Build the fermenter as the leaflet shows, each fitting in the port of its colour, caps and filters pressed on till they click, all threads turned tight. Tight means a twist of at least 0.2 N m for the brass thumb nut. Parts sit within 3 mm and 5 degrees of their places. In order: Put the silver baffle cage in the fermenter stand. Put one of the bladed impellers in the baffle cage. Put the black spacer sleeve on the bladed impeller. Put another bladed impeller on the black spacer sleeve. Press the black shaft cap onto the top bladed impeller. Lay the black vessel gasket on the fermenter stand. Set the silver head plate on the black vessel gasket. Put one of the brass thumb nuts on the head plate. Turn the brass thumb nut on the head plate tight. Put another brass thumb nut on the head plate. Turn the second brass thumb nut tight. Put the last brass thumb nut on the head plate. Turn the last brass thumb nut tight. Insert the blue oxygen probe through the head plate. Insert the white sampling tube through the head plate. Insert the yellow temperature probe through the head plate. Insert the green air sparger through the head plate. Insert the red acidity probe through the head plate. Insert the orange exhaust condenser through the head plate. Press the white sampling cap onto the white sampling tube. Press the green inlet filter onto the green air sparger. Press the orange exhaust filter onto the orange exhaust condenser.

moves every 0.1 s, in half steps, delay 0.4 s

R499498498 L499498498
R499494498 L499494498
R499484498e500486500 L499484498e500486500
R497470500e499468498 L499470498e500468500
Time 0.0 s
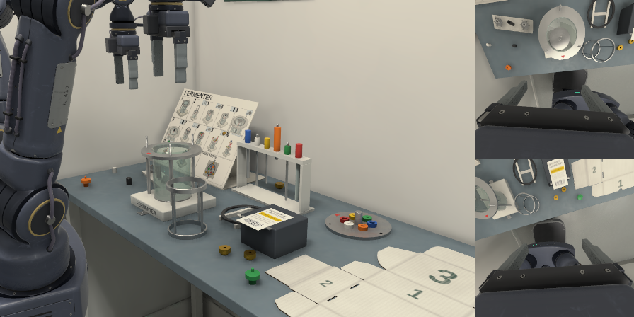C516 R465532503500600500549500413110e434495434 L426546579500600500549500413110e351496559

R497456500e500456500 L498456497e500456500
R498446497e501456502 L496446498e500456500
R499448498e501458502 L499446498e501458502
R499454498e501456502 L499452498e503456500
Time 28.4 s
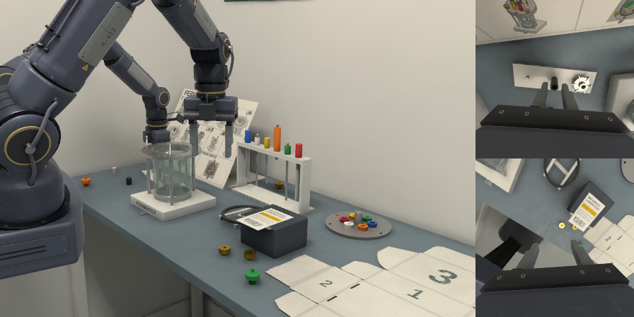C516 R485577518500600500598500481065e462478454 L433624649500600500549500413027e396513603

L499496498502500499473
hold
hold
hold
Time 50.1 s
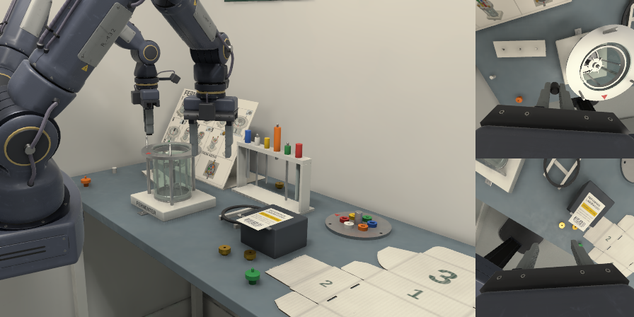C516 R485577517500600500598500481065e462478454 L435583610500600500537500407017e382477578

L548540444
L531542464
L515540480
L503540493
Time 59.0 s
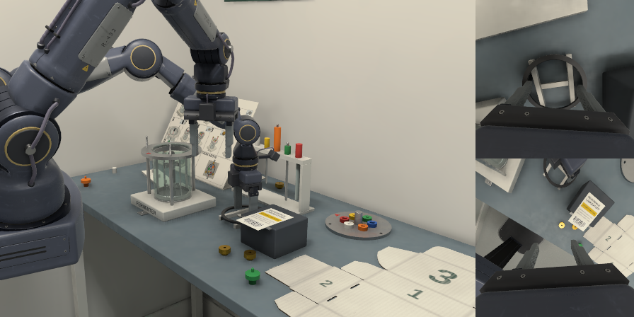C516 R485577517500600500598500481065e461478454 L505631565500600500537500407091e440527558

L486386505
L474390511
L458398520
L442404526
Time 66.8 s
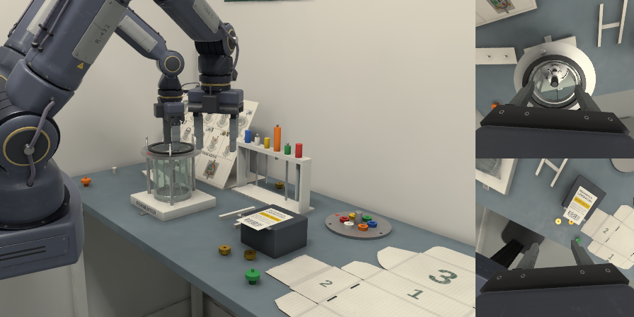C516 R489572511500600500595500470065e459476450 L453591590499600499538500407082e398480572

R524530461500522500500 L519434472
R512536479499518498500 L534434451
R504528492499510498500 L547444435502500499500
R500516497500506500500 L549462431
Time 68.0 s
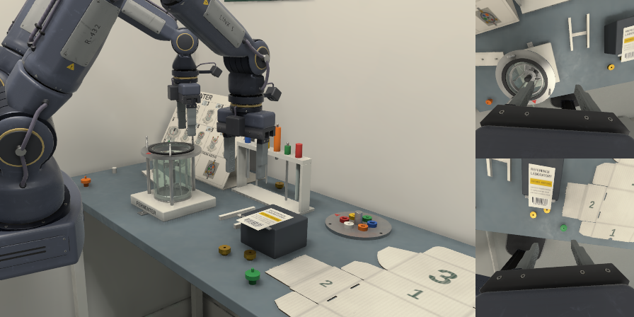C516 R503579490500600500580500440065e460477441 L465576573500600500537500407082e399476563

hold
B501501503
B506503513
B512507527
B517511541
B522514554
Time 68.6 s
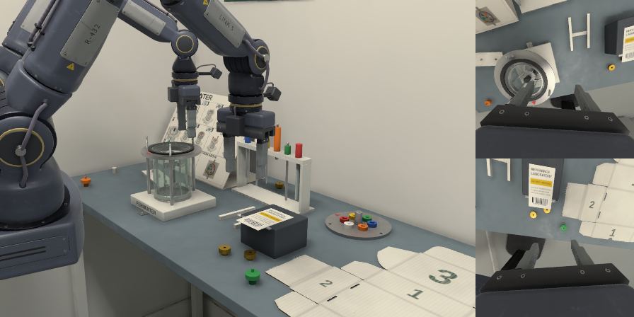C516 R503579491500600500580500440065e460477441 L465577573500600500537500407082e399476564

B526517563
B529519570
L497498500 B531520576
B531520575
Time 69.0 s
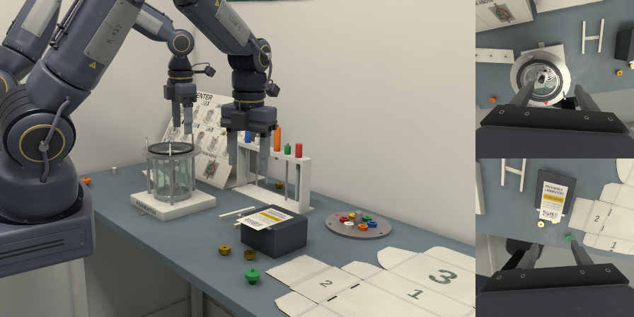C516 R505579508500600500585500448065e465477452 L460577586500600500545500411082e396476570

B531520575
B529519570
B525516562
B520513549
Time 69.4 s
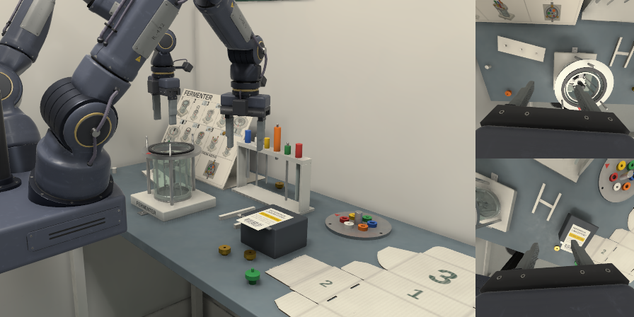C516 R503579548500600500594500466065e476477483 L443577616500600500562500422082e384476585

B516510538
B510506524
B504502510
hold
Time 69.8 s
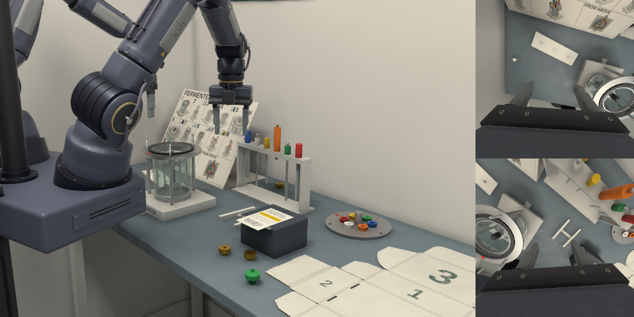C516 R494579584500600500599500485065e479477517 L421577639500600500576500435082e369476598

hold
hold
hold
hold
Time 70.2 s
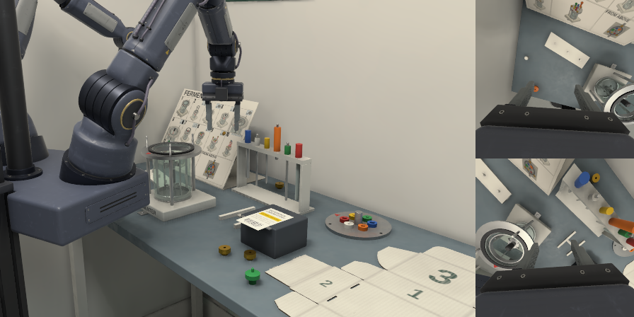C516 R489579595500600500600500491065e479477530 L414577645500600500580500440082e362476602

hold
R500496497
R507482495500506500500
R516468491500512500492
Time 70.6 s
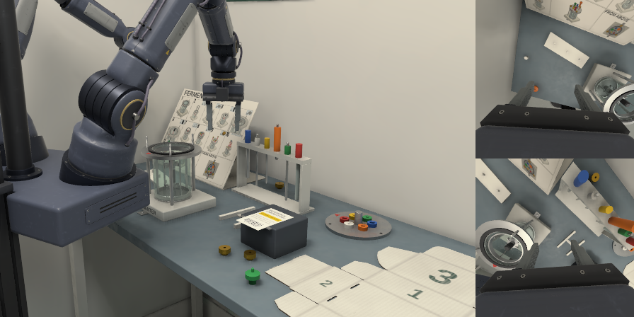C516 R490579594500600500600500491065e479477529 L414577645500600500580500440082e363476602

R541472478500516500500
R567484467500520500485
R588494458500522500500
R594498456502522499478
R597500453502524499500
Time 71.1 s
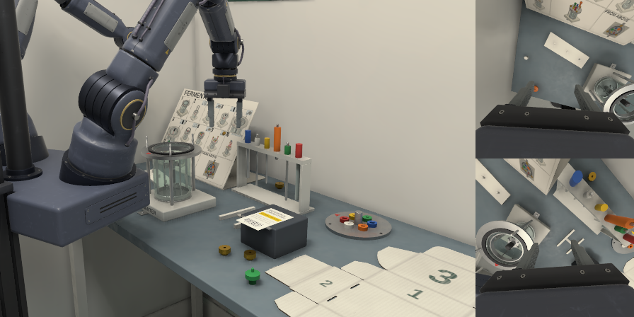C516 R491576594500600500599500487065e478476528 L414577645500600500580500440082e363476602

R597500453500524500493
R597498453499524498500
R594498453499524498495
R592502454500524500500
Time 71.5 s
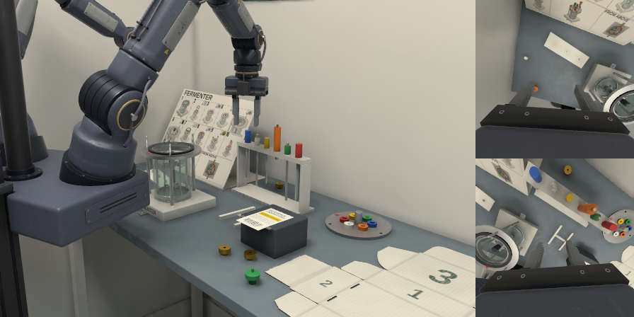C516 R508574586500600500596500472043e481476523 L414577645500600500580500440082e363476602

R592510454500524500500
R592518457500526500500
R589530456499526498500
R586542459500526497500
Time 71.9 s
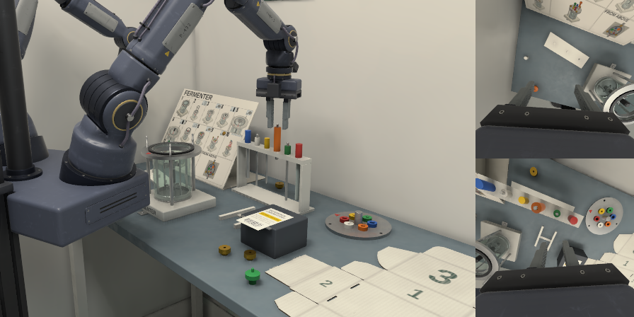C516 R529574576500600500590500455031e485479521 L414577645500600500580500440082e363476602

R579554463502526499500
R572564466500524500500
R567574467499524498500
R561578469500524497500
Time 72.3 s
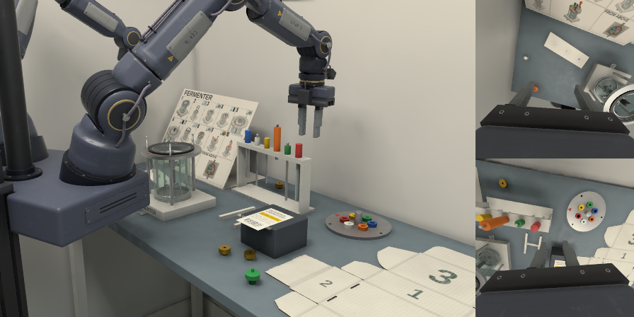C516 R549578567499600500580500440031e493486522 L414577645500600500580500440082e363476602

R558578471502524499500
R555578473500524500500
R545572478499522498500
R528558485500516497500
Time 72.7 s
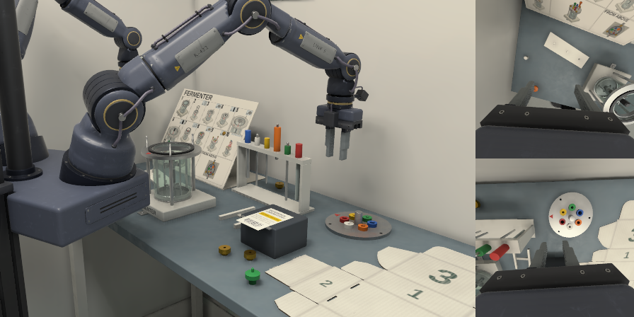C516 R565591559499600500567500426031e503499524 L414577645500600500580500440082e363476602

R514540492500510497500
R505524497500506500500
R499514498500504500500
hold
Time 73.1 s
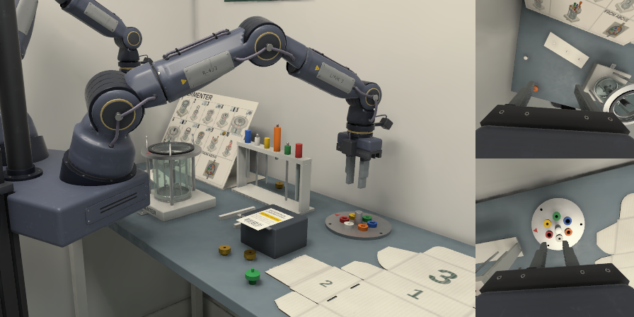C516 R577608554499600500554500416031e511516526 L415577645500600500580500440082e363476602

hold
hold
R497498500
hold
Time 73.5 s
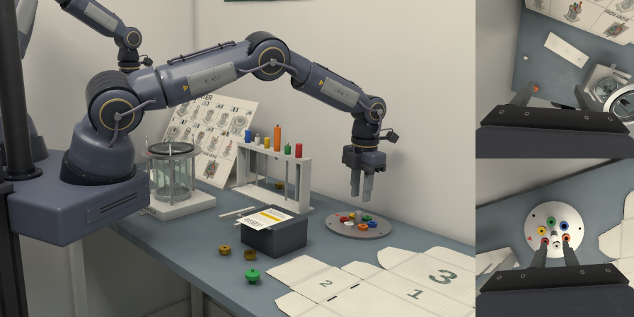C516 R579615553500600500549500413031e513522527 L414577645500600500580500440082e363476602

hold
R496498501
hold
R496496501
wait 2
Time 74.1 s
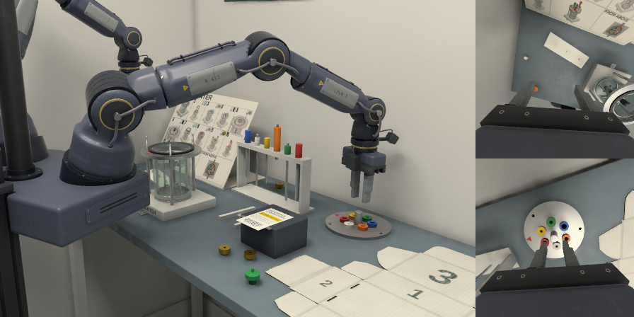C516 R579615553500600500549500413031e513522527 L414577645500600500580500440082e363476602

hold
R498514501
R498532501
R497546500
R499548498
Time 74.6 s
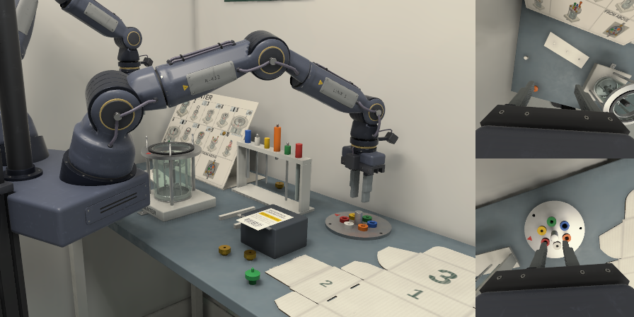C516 R578615553500600500549500413031e513522527 L414577645500600500580500440082e363476602

R499540498
R497528500
R497514500
R497508500
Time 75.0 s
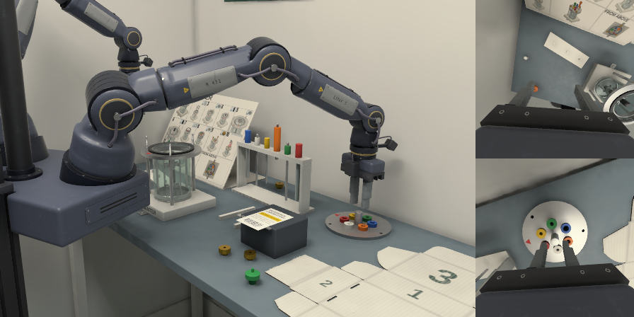C516 R579621553500600500549500413031e514526527 L414577645500600500580500440082e363476602

R497502500
R497500500
hold
R497498500500500500469
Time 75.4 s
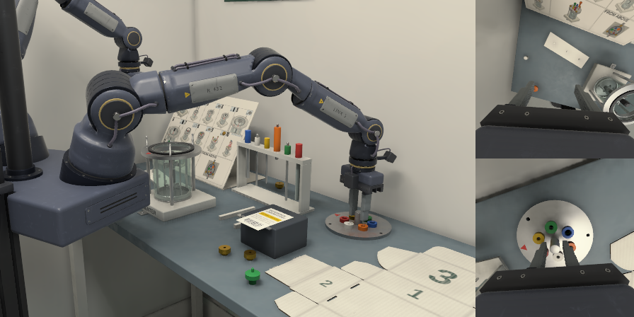C516 R579628553500600500549500413031e515531528 L414577645500600500580500440082e363476602

hold
hold
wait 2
R497496500
R497494500
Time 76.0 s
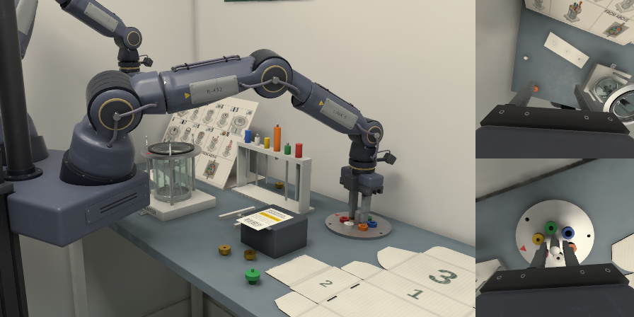C516 R579629553500600500549500413031e515532528 L414577645500600500580500440082e363476602

R497476500500498500500
R497454500500494500500
R498416501500486497500
R497382502500478497500
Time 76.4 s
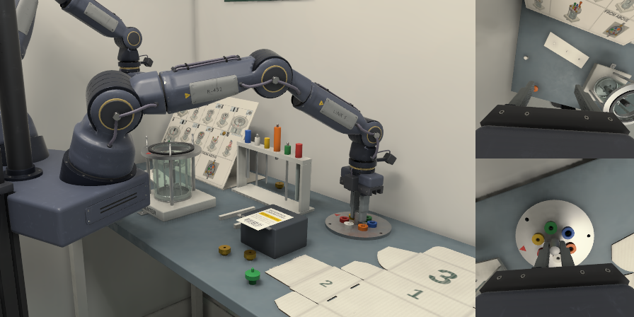C516 R579629553500600500549500413019e515532528 L414577645500600500580500440082e363476602

R488372504502474499500
R476378505502472499500
R463384509500470500500
R453386514500468500500e466422480
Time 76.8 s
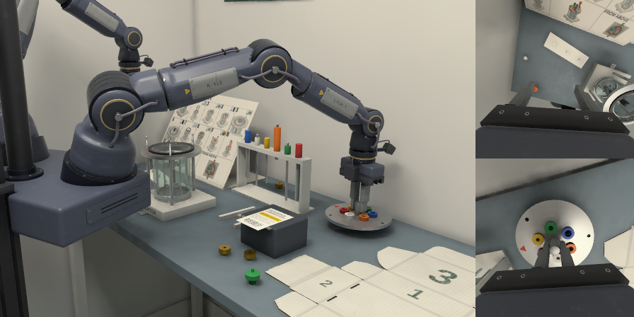C516 R578619553500600500555500417019e514526527 L415577645500600500580500440082e363476602

R444394518500470500500
R436400516502472499500
R426404520502472499500
R422408521500470500500
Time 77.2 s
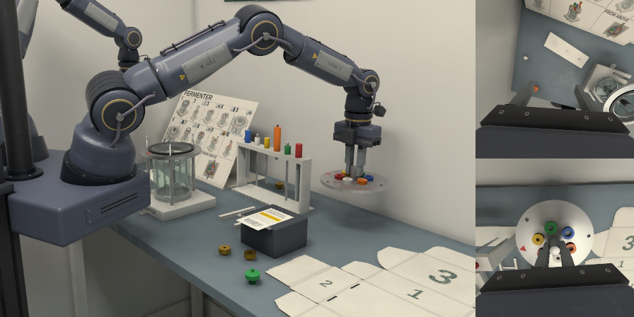C516 R573596555500600500572500430019e508508524 L414577645500600500580500440082e363476602

R419412523500470500500
R414418524500470500500
R410430525500470500500
R404442527500470500500
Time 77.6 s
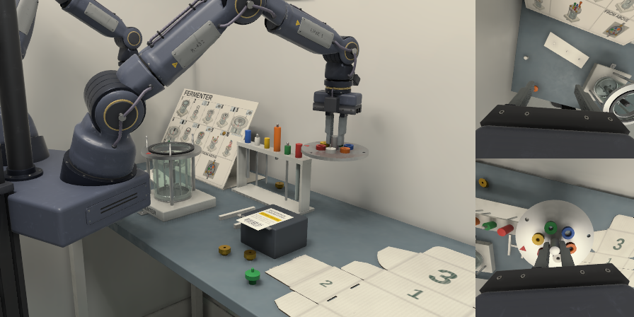C516 R559578559500600500585500447019e499492519 L414577645500600500580500440082e363476602

R396458530503468500500
R393472529501468502500
R390488531500470500500
R392496530500472500500
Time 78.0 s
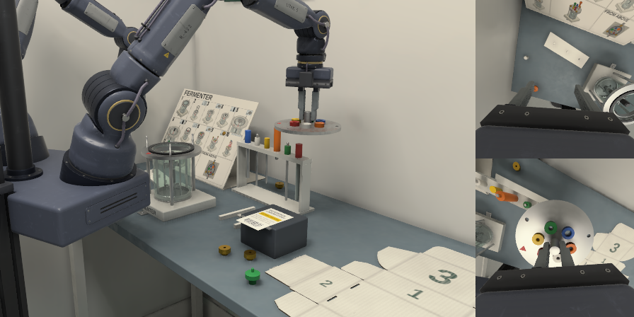C516 R542564564500600499595500468019e487480515 L414577645500600500580500440082e363476602

R390502531500472500500
R392504530500472500500
R389506530500470500500
R390504529501470502500
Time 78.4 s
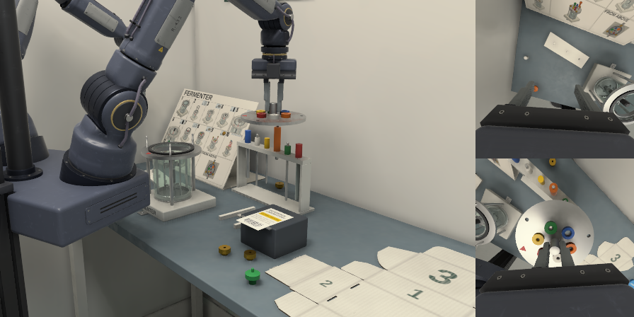C516 R520561570501600500599499490019e478473511 L414577645500600500580500440082e363476602

R393504529501472502500
R392504530500472500500
R392504530500472500500
R390504531500470500500
